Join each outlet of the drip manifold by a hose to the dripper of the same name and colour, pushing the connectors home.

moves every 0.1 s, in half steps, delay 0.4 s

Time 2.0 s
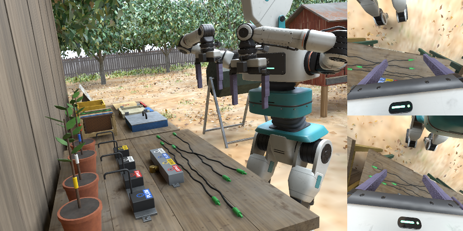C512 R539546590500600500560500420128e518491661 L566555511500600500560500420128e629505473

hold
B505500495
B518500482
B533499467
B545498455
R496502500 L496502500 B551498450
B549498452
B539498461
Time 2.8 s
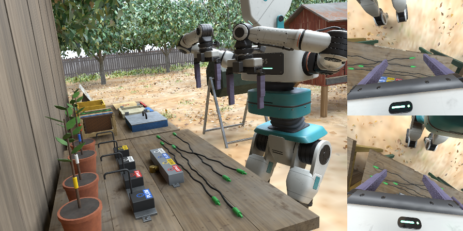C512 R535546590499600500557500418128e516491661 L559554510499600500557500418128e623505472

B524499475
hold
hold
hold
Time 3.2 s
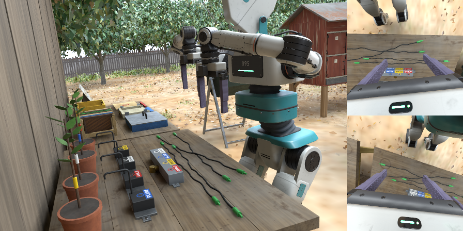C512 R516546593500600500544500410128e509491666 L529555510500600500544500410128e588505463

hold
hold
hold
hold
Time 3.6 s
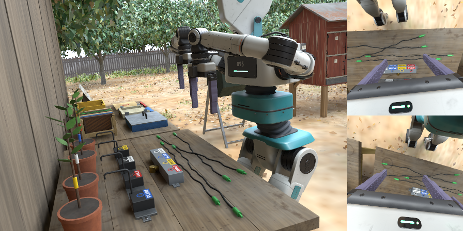C512 R514546594500600500542500409128e507491668 L524554511500600500542500409128e576505462

R486508497499506502460 L498504477499496502460
R469518496497512505460 L497510452497490505460
R454528493498522508460 L495518428496482507460
R446534491497530512500 L494522412495474511460
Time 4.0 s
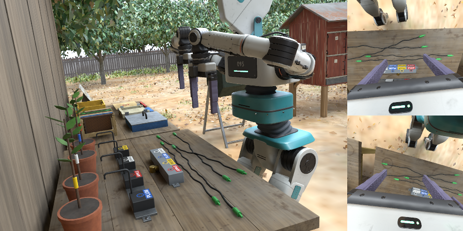C512 R513546594500600500542500409128e507491668 L524555511500600500542500409128e577505462

R446536491496532513460 L495524411492472512460
R452534494497532514460 L495524420490472511460
R456532494497534514460e496500494 L495522428490472511465
R460532496499534515460 L496520436490472511500
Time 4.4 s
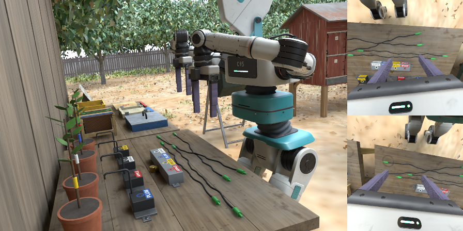C512 R506551593496600499530500405106e506493668 L523557499496600498551500414083e582507458

R464530496499534515460 L498522441491472509500
R466530497499534515471 L496522445489472508500
R469530496502532514500 L497522447488470510500
R470528497504532515500 L498522450487470509500
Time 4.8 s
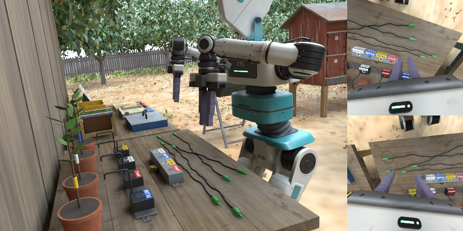C512 R495558592485599499505500400060e505495667 L522562482488599490568500427019e592511452

R473528496504534515500 L498522454488472507500
R474528498505534513500 L498522459488472505500
R476528499505534513500e489494459 L499524462488472505500e497500501
R479528498505534513500e489494454 L498524463486472506500
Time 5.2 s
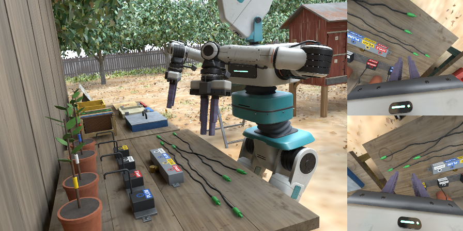C512 R488565591475597505479500402042e503495663 L521567470485597479583500444019e597513450

R481528497505532512500 L500524464486472506500
R483530498508532511500 L501526467487472505500
R483532498508534511500 L500528469487472503500
R483532498508534511500 L498528472486472502500
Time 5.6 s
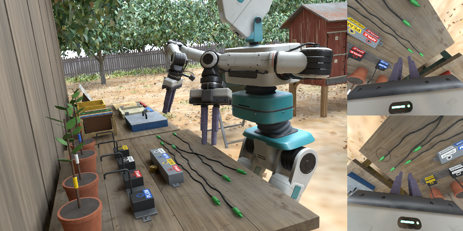C512 R483571590468593517454500411020e500494654 L521572461487593467593500463019e597514450

R485532499508532511500 L500530473486472502500
R487532500511532510500 L501530476486472502500
R489534499512534508500 L502532479487472500500
R489538499512534508500 L499536479487472500500
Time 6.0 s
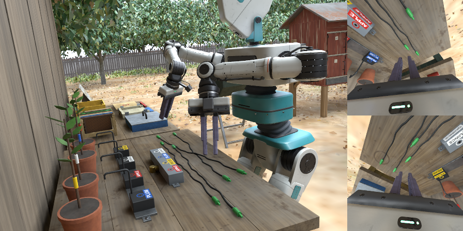C512 R479578590466589531433500426020e497496642 L521578453493589455599500484019e594516451

R490540497512532508500 L500540482486472497500
R492542498510532507500 L501540485486472497500
R496540500509528504500 L501540489487476498500
R497536501509522504500 L502536492492482498500
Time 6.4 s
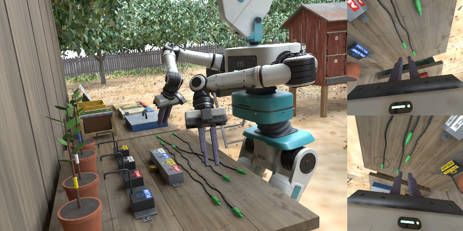C512 R476585590471584546416501445020e495500630 L521585448503584446600500506019e587519453

R498530499505514503500 L500530496494488499500
R500524500504508502500 L501526498496492500500
R500516500 L500516500
R500508500 L500510500
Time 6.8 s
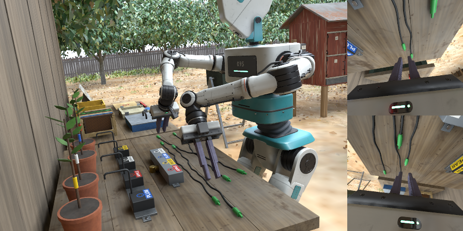C512 R474594590479578559406500466020e495508619 L521594445516578440597499525019e579524458

hold
hold
hold
R500516500 L499514502
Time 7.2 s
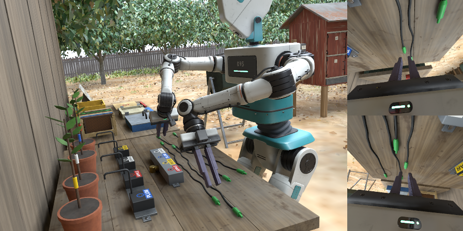C512 R474599590482576562404500471020e495513614 L521599445520576439595500530019e575527460

R500532500500498500500 L499530502
R500542500 L499542502
R503542499 L500544500
R503534499 L502536501
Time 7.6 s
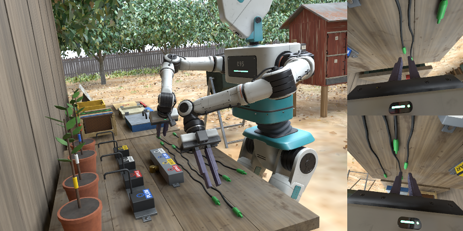C512 R474599589481576562404500471020e495513614 L521599445519577439595500530019e576528460

R500524500 L500524500
R498512499 L500512500
R500504500
hold
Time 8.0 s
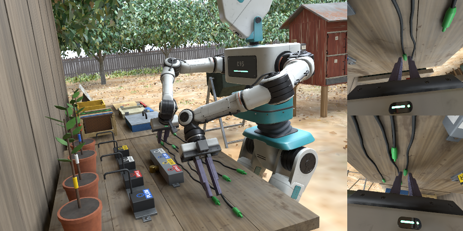C512 R475608590481576562405500470020e495518613 L521608445520576439595500530019e574532462

R500500500498500499480 L500500500500502500480
hold
R500500500500500500500
hold
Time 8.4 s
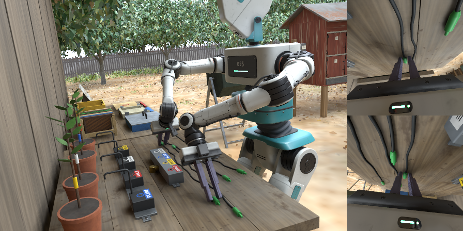C512 R474610589481576562405500470020e495520612 L521610445519576439595500530019e574533462

hold
hold
hold
hold
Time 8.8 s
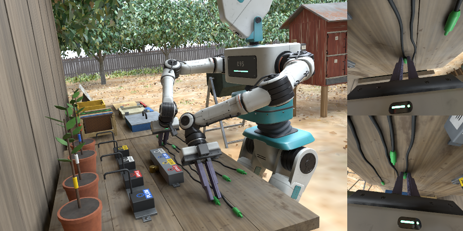C512 R474610589481577561405500470013e495520612 L521610445519576438596500529013e574533462

R500478500 L499478502502498501500
R498454499498500499500e499464511 L498454504
R498428495492504498500 L496428507508496502500
R495412491487508496500 L494410513513492504500
R491404487483508494500 L490402520517488506500
R489406481480510495500e498470521 L486406529520488505500e500438500
R486412473476512495500e507456532 L482410538523486507500e494422508
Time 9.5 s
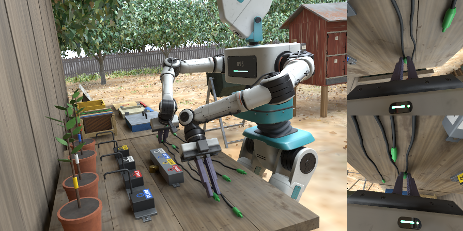C512 R474605589481577561405500470013e495517613 L521606445519577439595500530013e575531461

R484418470474512494500 L474412548524486510500e493422514
R479422461471512495500 L472420557525484512500e492440516
R476432457471512495500 L469430563527482513500e493448519
R474442454469514496500 L466438566529484514500e491460518
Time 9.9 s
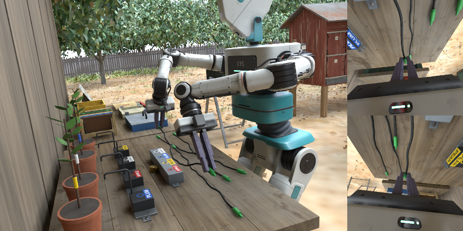C512 R473585586487585552403500476013e495506622 L519586450519585451593500537013e576520460

R475452452468514498500 L464446569528484516500
R474460449470514498500 L463458571527482518500
R475466447470514498500 L463464571527482518500
R473474447469514500500 L460472572526484519500
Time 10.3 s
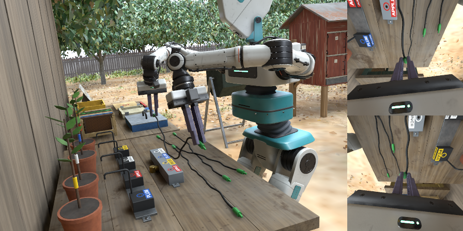C512 R468568578495594533401500485013e496498626 L513568462516594470588500548013e575505463

R472482448469514500500 L461478575523484520500
R472488448468512502500 L460484576523484520500
R471492446468512502500 L460490576525484521500
R471498446468514502500 L460496576525482521500
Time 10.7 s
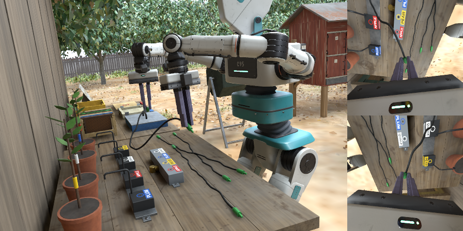C512 R463559567500599511400500496013e496497627 L505558477506599492581500559013e573502466

R474504445467514504500 L461502575523482522500
R473510447468514507500 L459508574522484524500
R473514447469514505500 L459514574522484524500
R473520447469514505500 L460520572521482526500
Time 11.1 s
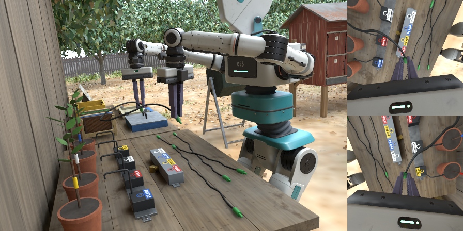C512 R457556555499599487400500506013e496499628 L496554494491599509573500569013e572503466

R472528448468514507500 L461528570519482525500
R473534451469514509500 L461536570518484527500
R475542452469514509500 L462544568518484527500
R475552452469514509500 L467556564515484528500
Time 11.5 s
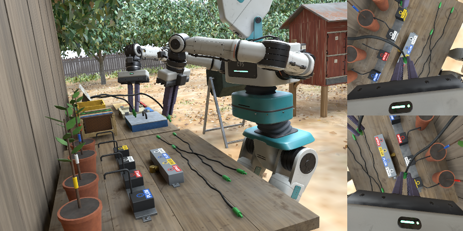C512 R451558543494593464401500517013e494504631 L487555510472593523563500578013e573508464

R477562455471512510500 L467566558515484528500
R480570463472512511500e498546513 L473576551514484527500
R485574472475512510500 L478582540513486524500
R492568480481508506500 L487574527509490518500
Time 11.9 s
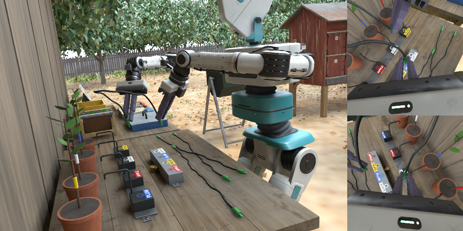C512 R445565532484582445404500528013e492512635 L478563525451582530552500585013e573515463

R495556488489504504500 L493562514504494511500
R498538495496502503500 L497544505
R498526499 L497530501
R500516500 L498516499500500500500
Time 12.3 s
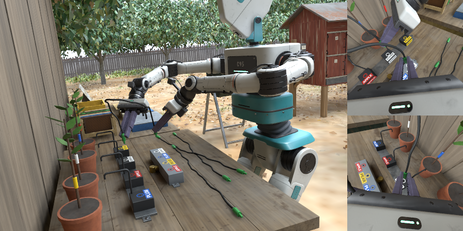C512 R440580524473567431407500536013e492523637 L472579537433568531542500591013e571528464

R500508500 L500510500
hold
hold
hold
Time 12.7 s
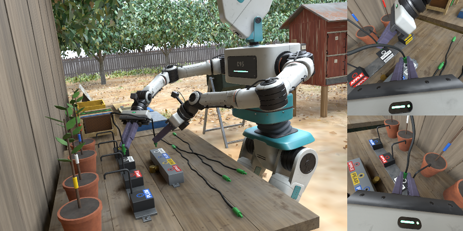C512 R440589522470563429408500538013e492529636 L471589539429564530539500592013e571537465

hold
hold
hold
hold
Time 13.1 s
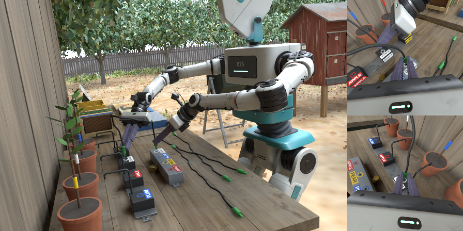C512 R440590522470564429408500538013e492529636 L471591539429564530539500592013e572538465

hold
R498510499 L499508497
R498518499 L500516496
R498518499 L501518498
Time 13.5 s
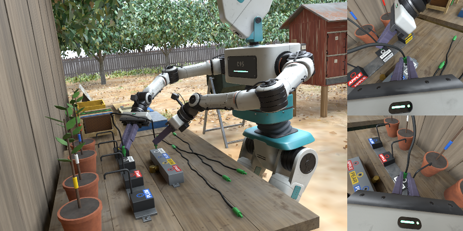C512 R440590522470564429408500538013e492529636 L471591539429564530539500592013e572538465

R499516502 L500516500
R500516500 L500516500
R502520501 L501518498499500497500
R501524503503500499500 L502522496
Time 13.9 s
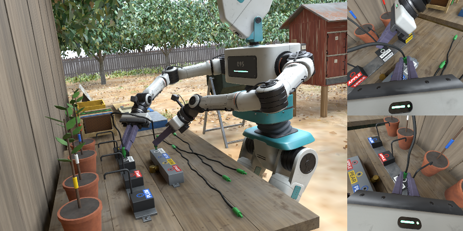C512 R440592522471564429408500538013e492530635 L471592538429564530539500592013e572539465

R502532505506500496500 L504530497498498495500e496502505
R501536507507500495500 L504536495497498492500
R503538508507500495500 L503536495
R503540508
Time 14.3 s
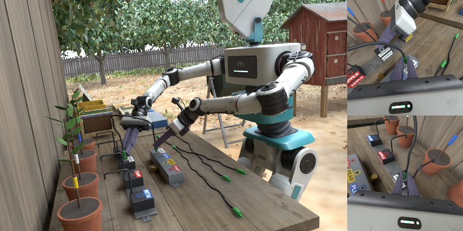C512 R440595522470563428408500538013e492532635 L471595538429563531540500592012e572541466

L504536493
hold
hold
R504548511512500495500 L505544494495498487500
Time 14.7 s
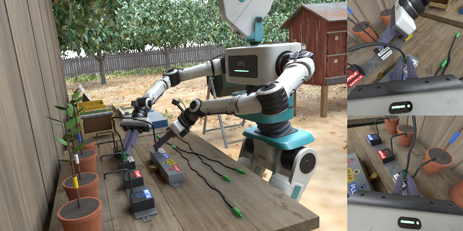C512 R440597522471563428408500538012e493534634 L471596539429563530540500592012e572541466

R505556512512500493500 L507554495496498485500
R505562513513500491500 L510560494496498485500
R505562512513500491500 L510564494495498482500
R505564513515500492500 L510560494
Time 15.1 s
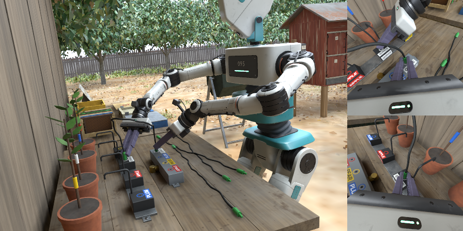C512 R440597522470563428408500538012e493534634 L471596539429563531540500592012e572542466

R506566514 L512560493
R505568516516500490500
R507568517 L513560491
hold
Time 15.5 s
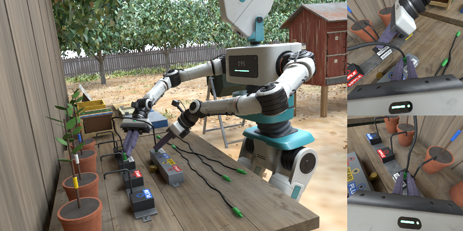C512 R440598522470563428408500538012e493535634 L471598539430564530539500592012e571542467

hold
R505552513512498493500 L510544494497500487500
R503534508508500497500 L504528495499500493500
R500518504505500498500 L502514496500500496500
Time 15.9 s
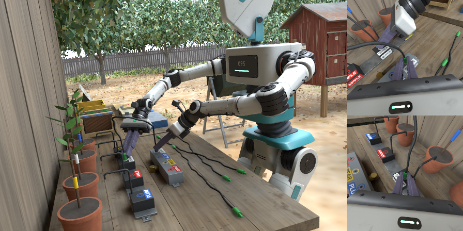C512 R440598522470563429408500539013e493535633 L471598539429564530539500592012e571542467

R499504502503500499500 L501502498499500497500
R498496499500500500500 L498496499500500500500
R498490499499500502500 L498492499499500502500
R496488498 L498490499
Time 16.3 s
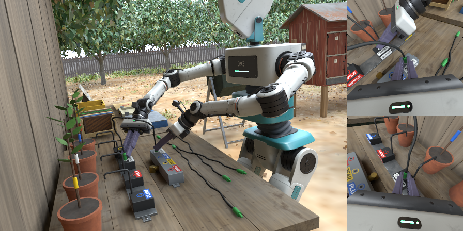C512 R440598522470563428408500538013e493534634 L471598539429563531539500592012e572543466

hold
hold
R502498501500500500500 L502498501500500500500
hold
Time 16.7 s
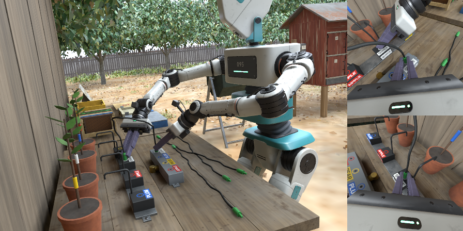C512 R440598522470563428408500538013e493534635 L471598539429564531540500592012e572543466

hold
hold
R502498501500500500500 L502498501500500500500
hold
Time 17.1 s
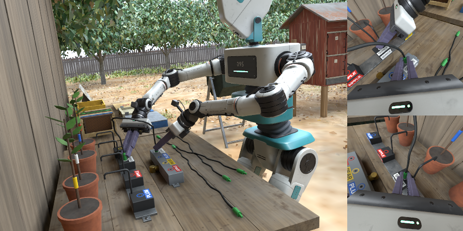C512 R440598522471564429407500538013e493534634 L471598539430565530540500592012e572542466

hold
hold
R502498501500500500513 L502498501500500500514
hold
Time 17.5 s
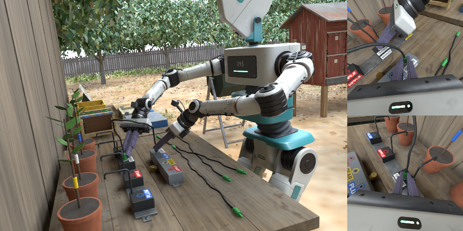C512 R440598522471564429407500538013e493533634 L471598539430565530540500592012e572542466

hold
hold
hold
L501506498500500500500
R501500503500500500500 L504500497
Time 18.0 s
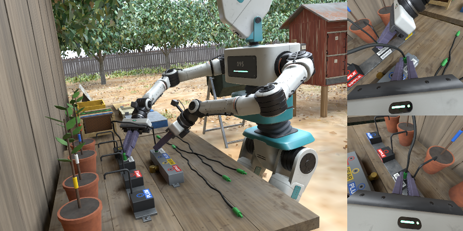C512 R440598522471564429407500538013e493533634 L471598539430565530540500592012e572542466

R505482513499500502500 L513482491499500502500
R509464527503498499500 L525464485498502499500
R515454538516492495500 L536456477494510486500
R520452541527488491500 L539452470488516474500
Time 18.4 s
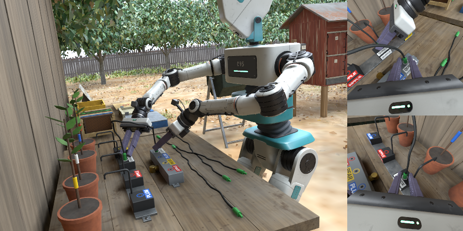C512 R440597522471564429407500538026e493533634 L471597539430565530540500592026e572542466

R524452538529486490500 L540452464485518471500
R524456536532484489506 L541456462484518470506
R525460535532484489500 L539458457483518472500
R527462531531486491500 L538460450482518473500
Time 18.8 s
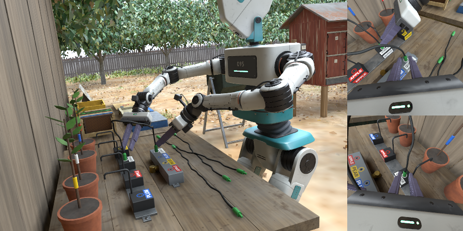C512 R442591528473568431407499536026e492528639 L476591536433568531543500591026e574536462

R529464532532486493500 L539464443480518472500
R531466533532484493500 L539466439480518472500
R530470535532486493500 L539470434479518474500
R531472533534486494500 L539472430479518474500
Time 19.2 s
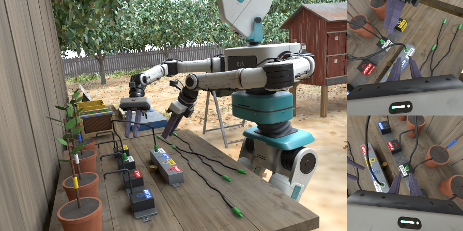C512 R447581536486583447403500525026e492519638 L485581527453583530554500584026e575521460

R535476533533486496500 L541476425477518475500
R537478534533486496500 L542480418476518477500e502466505
R538482536532486498500 L542482414476518477500
R539486535532486498500 L542484409475516479500
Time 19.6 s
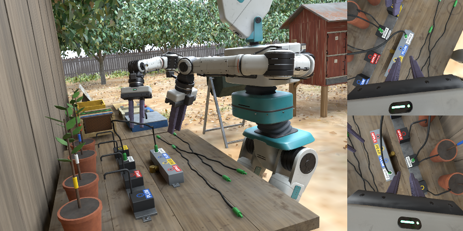C512 R453573543495594467401500514032e493510631 L494573514475594521565500576032e575513461

R541492535534486499500 L544492406474516481500
R541494534533486501500 L546496402474518481500
R543500535532486502500 L545500399472518480500
R543504535532486502500 L546504398471516481500
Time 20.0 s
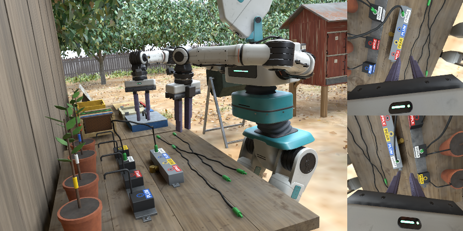C512 R461568550499600490400500503032e495503624 L503568496494600507575500566032e576506462

R543512535532486502500 L546512398472516484500
R544518533532486502500e511490474 L544518397472518484500
R542524532530486503500 L542526400473518487500
R540532531529488505500 L540534404473516487500e528506485
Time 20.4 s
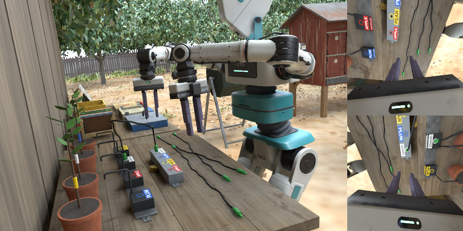C512 R470567558498599515400499492032e497500619 L513567475509599487583500555032e579504461

R540546528529488505500 L539544408472514489500
R536556527526488506500 L533554414474514489500
R531566522524488505500 L530568426476514490500
R527574518522490504500 L525576439477514493500
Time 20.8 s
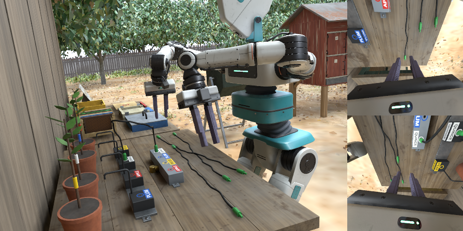C512 R480571566493592537402500481032e498498614 L523571453516593466590500544032e584505457

R519572511518492504500 L516572459482510496500
R510564507512494503500 L510562476488506497500
R505550503 L503548490
R502534501 L502534496
